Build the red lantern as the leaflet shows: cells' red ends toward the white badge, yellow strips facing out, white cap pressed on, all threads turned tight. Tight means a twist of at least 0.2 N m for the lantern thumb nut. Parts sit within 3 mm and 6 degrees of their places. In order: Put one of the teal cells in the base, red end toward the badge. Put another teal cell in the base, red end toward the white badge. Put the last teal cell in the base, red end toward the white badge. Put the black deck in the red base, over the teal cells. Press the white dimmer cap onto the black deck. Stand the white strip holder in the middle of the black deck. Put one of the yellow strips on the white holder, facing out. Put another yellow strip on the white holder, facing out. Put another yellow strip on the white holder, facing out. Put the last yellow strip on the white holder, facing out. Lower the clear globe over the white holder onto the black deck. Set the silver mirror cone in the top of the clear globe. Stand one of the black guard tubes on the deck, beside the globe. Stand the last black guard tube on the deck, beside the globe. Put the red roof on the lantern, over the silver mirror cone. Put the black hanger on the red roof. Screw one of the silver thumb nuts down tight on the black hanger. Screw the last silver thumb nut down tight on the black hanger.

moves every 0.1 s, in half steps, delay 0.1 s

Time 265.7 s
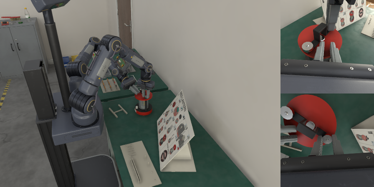C532 R506706568501600501586500449023e459597531 L493707582568541439433500426014e406644667

hold
hold
R500500497500492500500e511502491
R500498497500452500500
R500498497500408500500
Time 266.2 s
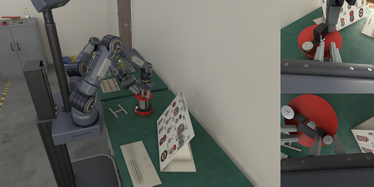C532 R506707569501600501589500455030e459597530 L493707582568541439433500426014e406644667

R500500497500390500500
R500500497500384500500
R499498498500384500500
R498498497502384499500
R498498497502384499500
